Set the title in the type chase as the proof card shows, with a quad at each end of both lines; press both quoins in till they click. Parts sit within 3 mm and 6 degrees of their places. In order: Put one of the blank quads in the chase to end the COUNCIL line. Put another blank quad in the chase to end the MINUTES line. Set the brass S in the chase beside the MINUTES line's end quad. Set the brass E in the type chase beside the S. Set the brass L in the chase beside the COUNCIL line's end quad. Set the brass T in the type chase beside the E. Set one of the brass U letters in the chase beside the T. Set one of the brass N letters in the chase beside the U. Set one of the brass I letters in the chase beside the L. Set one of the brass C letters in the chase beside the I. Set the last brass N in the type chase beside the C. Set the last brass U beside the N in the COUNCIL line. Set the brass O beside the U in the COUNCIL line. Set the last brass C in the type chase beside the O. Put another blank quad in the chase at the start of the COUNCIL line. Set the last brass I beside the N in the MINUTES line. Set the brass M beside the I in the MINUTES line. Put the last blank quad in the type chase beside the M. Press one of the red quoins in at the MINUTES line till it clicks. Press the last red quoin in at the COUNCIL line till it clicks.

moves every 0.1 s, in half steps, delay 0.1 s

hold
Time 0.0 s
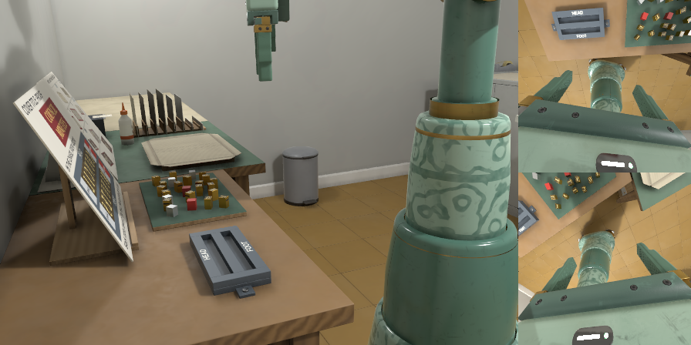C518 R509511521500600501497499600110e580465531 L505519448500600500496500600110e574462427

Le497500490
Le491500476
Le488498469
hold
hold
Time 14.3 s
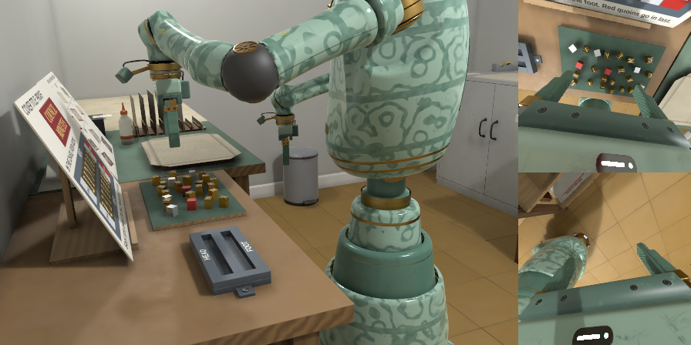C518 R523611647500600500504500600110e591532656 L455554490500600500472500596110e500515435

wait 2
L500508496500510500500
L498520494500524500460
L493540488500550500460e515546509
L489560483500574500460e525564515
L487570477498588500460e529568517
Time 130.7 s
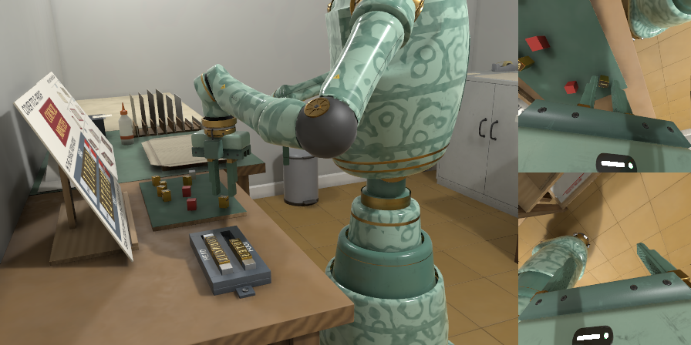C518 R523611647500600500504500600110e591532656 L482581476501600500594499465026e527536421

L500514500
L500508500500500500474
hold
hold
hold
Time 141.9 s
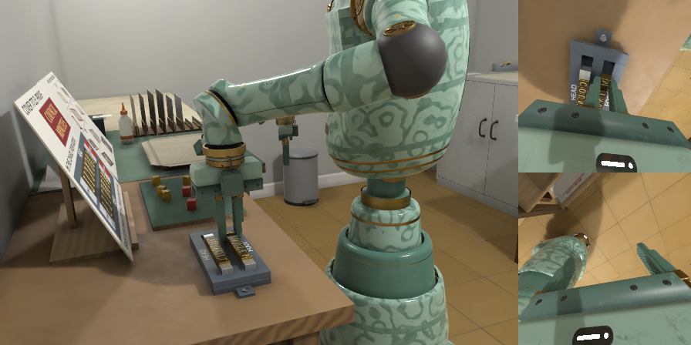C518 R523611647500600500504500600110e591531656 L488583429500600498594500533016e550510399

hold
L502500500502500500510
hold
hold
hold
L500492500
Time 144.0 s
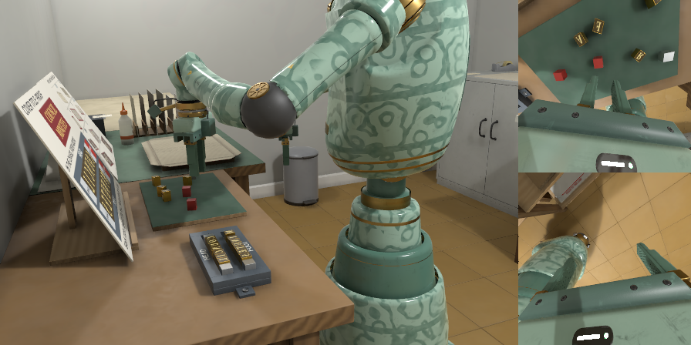C518 R523611647500600500504500600110e591532656 L464575505501600499518501598026e503531446

L464512616502450502500e466500610
L473516594502456502500e483500591
L483514561502468502500e493502562
L492510530504484500500
L498506508504494500500
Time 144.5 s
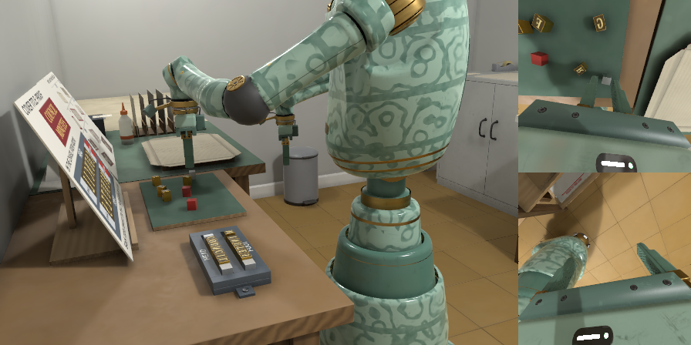C518 R523611647500600500504500600110e591531656 L457578527501600499485501599026e497530468

L500502500
hold
hold
hold
hold
L502508498
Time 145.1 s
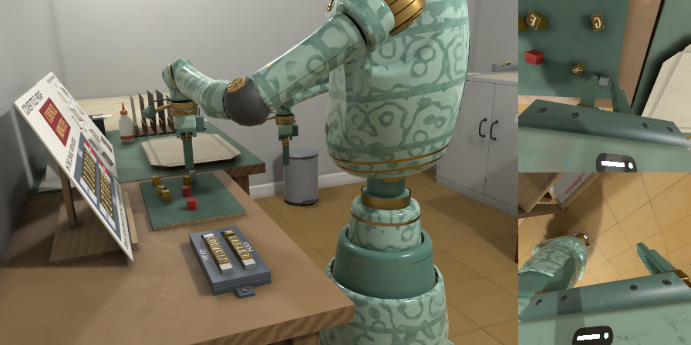C518 R523611647500600500504500600110e591531656 L457579527500600500484500599026e497531467

L502516498
L500520500
L500520500
L502514500
L500506500500500502474
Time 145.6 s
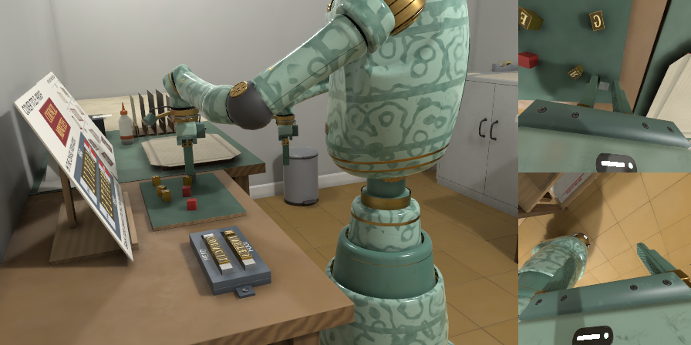C518 R523611647500600500504500600110e591531656 L457584527500600500484500599026e499533468

L500502500
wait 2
L502498500
L502484500
L500468498
L502462496500502500500
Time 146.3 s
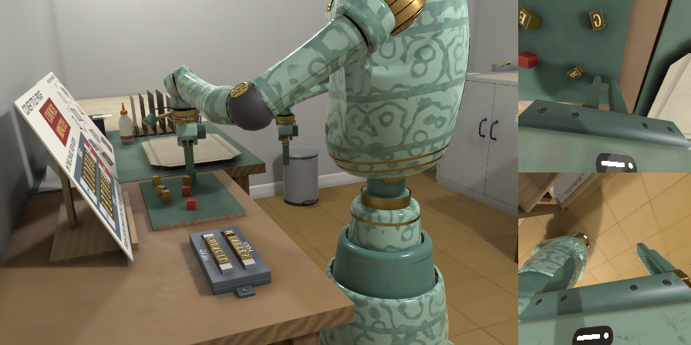C518 R523611647500600500504500600110e591531656 L457582527499600500484499599016e498532467

L505466486498508500500
L512472457498522502500
L522480427498536502500
L531486396496548504500e529506402
L536490376494554504500e544506388
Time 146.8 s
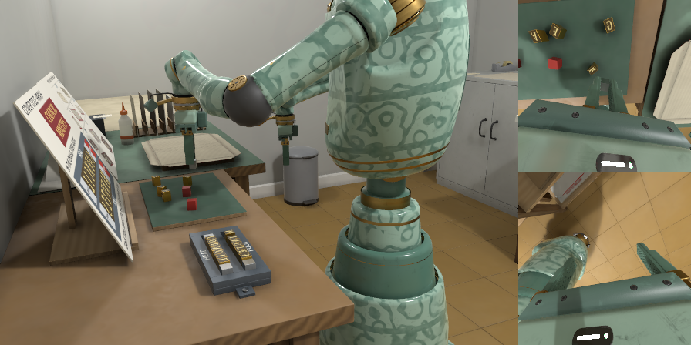C518 R523611647500600500504500600110e591531656 L461574515497600500504500600016e500530451

L541494368494554504500e558502383
L541496368492554504500e568498386
L541496366492556504500e578492392
L539498366490554503500e587484397
L541500366490554503500
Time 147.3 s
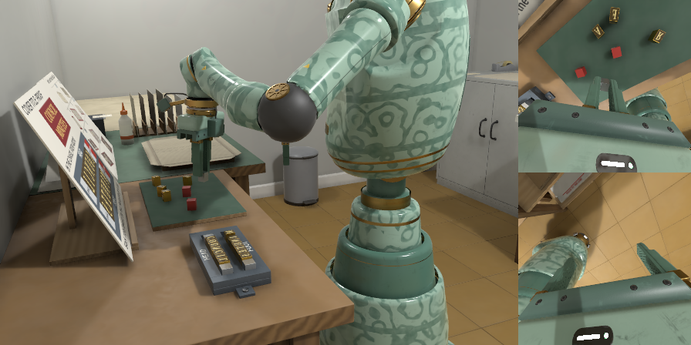C518 R523611647500600500504500600110e591531656 L471572480491600498553507585016e520529421

L541502368490556503500
L541506368490556503500
L539512372490552503500
L532514392490548503500
L524514421490540503500
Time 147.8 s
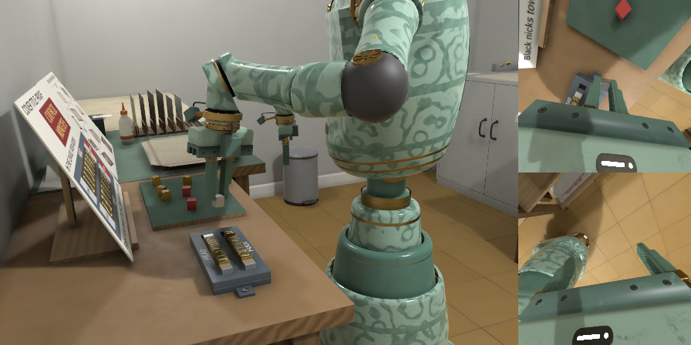C518 R523610647500600500504500600110e591531656 L483574445486599495587515548016e547511400

L514510453494526502500
L505504482498512502500
hold
L500500500
hold
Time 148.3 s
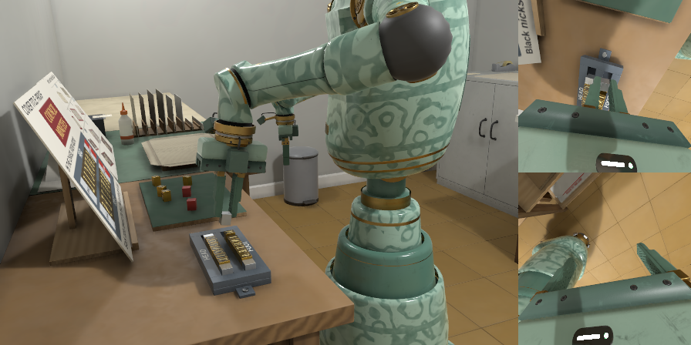C518 R523611647500600500504500600110e591531656 L485576436483598494593518532016e551505398

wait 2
L502512498
L502524498500498500500
L502524498
L502516500
L504510502
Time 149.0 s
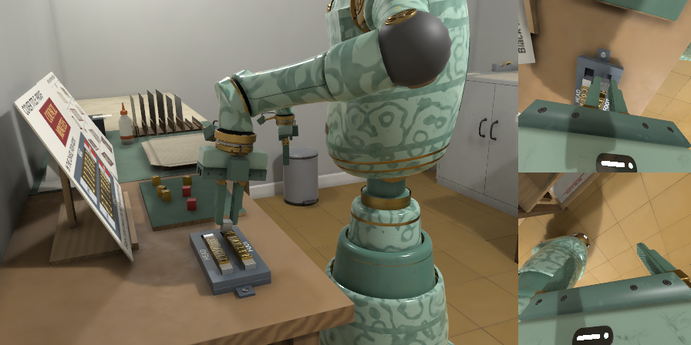C518 R523611647500600500504500600110e591531656 L485580436483598494593518533016e551507398

L506506502500500498500
L502506500503500486500
L500510498507500476500
L500510496509500478500
L500506494505500486500
